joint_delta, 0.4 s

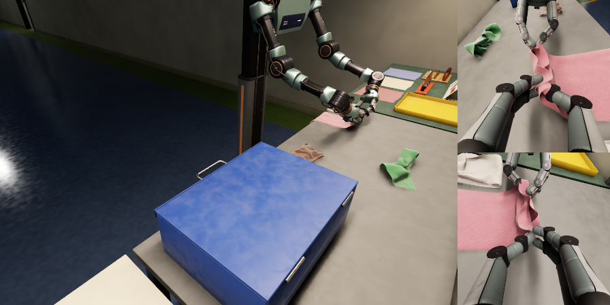R joints 25 1 54 53 -73 -22, 579 -65 884, 17 76 -62, 96 0 27, 0, tips 0 -7 146, 12 6 148, -12 5 148. L joints 28 0 46 61 -73 -28, 579 49 883, 16 -83 -54, -96 0 -27, 0, tips 0 15 142, 12 6 144, -12 5 143. Torso joints 849. Base. Camera 920 -1376 1458, -57 63 -54, 74 67 0

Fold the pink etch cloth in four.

R518500471503506491501t500516492i500485493m500486493 L520502469504504489500t500479489i500515489m500516489 B500500500
